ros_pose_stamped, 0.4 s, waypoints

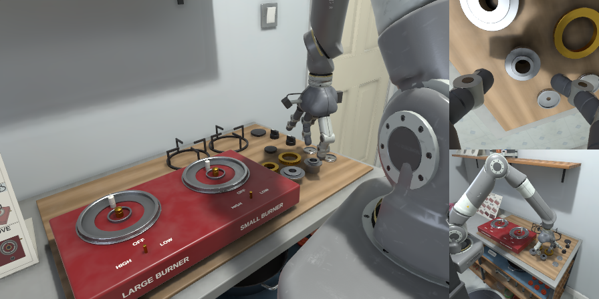R 409 -405 914, 2 -2 -100, 79 -61 3, 65, tips 0 -47 176, 30 121 160, 0 41 178, -30 122 159. Base. Camera 47 322 1289, 64 -64 -43, -73 -68 -6
pose: {position: {x: 0.4086, y: -0.4050, z: 0.9138}, orientation: {x: 0.897, y: 0.442, z: 0.005, w: 0.012}}
gripper: {position: 0.0649}
thumb: {thumb_x: 0.0000, thumb_y: -0.0470, thumb_z: 0.1759}
index: {index_x: 0.0303, index_y: 0.1213, index_z: 0.1601}
middle: {middle_x: 0.0000, middle_y: 0.0412, middle_z: 0.1779}
ring: {ring_x: -0.0303, ring_y: 0.1221, ring_z: 0.1594}
base: {forward: 0.0000, left: 0.0000, turn_left: 0.000}

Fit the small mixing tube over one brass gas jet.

pose: {position: {x: 0.4086, y: -0.4050, z: 0.9098}, orientation: {x: 0.895, y: 0.447, z: 0.005, w: 0.011}}
gripper: {position: 0.0642}
thumb: {thumb_x: 0.0000, thumb_y: -0.0444, thumb_z: 0.1759}
index: {index_x: 0.0303, index_y: 0.1249, index_z: 0.1572}
middle: {middle_x: 0.0000, middle_y: 0.0423, middle_z: 0.1779}
ring: {ring_x: -0.0303, ring_y: 0.1260, ring_z: 0.1563}
base: {forward: 0.0002, left: 0.0000, turn_left: -0.001}
